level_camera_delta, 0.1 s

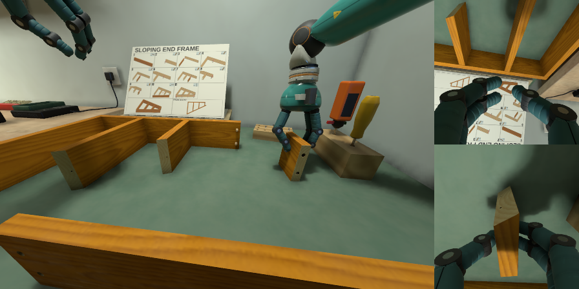R 195 158 331, 0 98 -21, 100 0 0, 16, tips 0 -16 145, 12 16 147, -12 16 147. L -273 -52 325, -1 83 56, -100 -1 0, 13, tips 0 16 145, 12 -14 147, -12 -14 146. Base. Head 0 25. Camera 235, 0 42 91, 100 0 0

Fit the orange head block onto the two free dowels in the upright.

R500498500500500500485t500533480i500473486m500473486 L500500500500500500501t500500500i500500500m500500500 B500500500
